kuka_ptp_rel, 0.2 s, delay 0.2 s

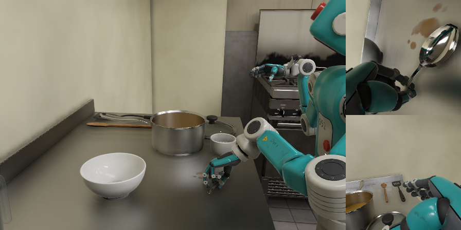R joints -8 32 87 143 -85 86 -126, 209 -288 205, 67 61 -41, 73 -62 28, 63, tips 10 -8 81, 14 69 82, 3 70 83, -8 70 80, -19 69 68. L joints 63 50 -70 126 28 -85 50, 360 127 14, 13 26 -96, -96 26 -6, 0, tips 10 -28 82, 14 -34 81, 4 -23 51, -8 -48 80, -12 -22 41. Torso joints 356. Camera 396 754 396, 11 -94 -31, -99 -11 0

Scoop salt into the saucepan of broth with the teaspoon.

L: PTP_REL {A1 2.06, A2 -1.28, A3 1.33, A4 1.11, A5 2.39, A6 -3.32, A7 -0.03}
